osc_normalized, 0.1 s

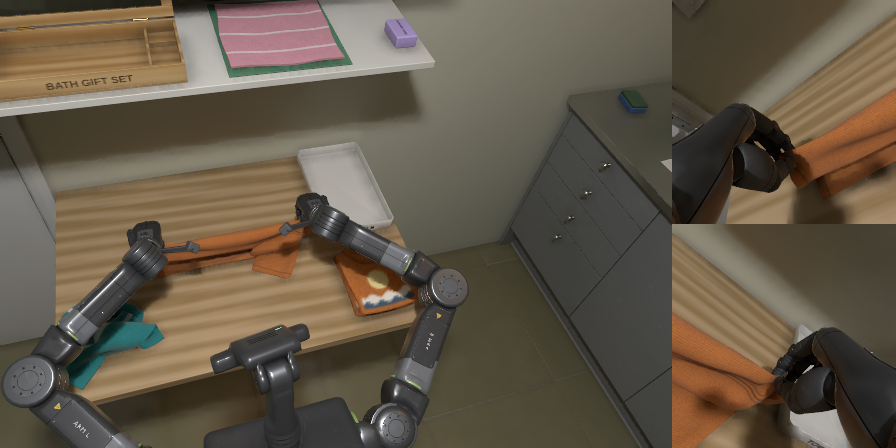R 695 -203 124, 25 0 -97, 97 0 25, 0, tips 17 48 121, 23 59 125, 4 55 124, -12 53 122, -27 55 109. L 694 181 124, 26 0 -97, -97 0 -26, 0, tips 17 -44 122, 22 -58 125, 4 -54 124, -12 -52 122, -28 -54 109. Base. Camera -181 93 1244, 58 -26 -77, -30 -95 9

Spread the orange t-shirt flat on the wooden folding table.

[-0.024, 0.001, -0.004, 0.000, -0.014, 0.000, 1.00, 0.000, 0.000, 0.000, 0.000, 0.000, 0.000, 0.000, 0.000, 0.000, 0.000, 0.000, 0.000, 0.000, 0.000, 0.000, -0.021, 0.001, -0.007, -0.001, -0.015, 0.000, 1.00, 0.000, 0.000, 0.000, 0.000, 0.000, 0.000, 0.000, 0.000, 0.000, 0.000, 0.000, 0.000, 0.000, 0.000, 0.000, 0.000, 0.000, 0.000]
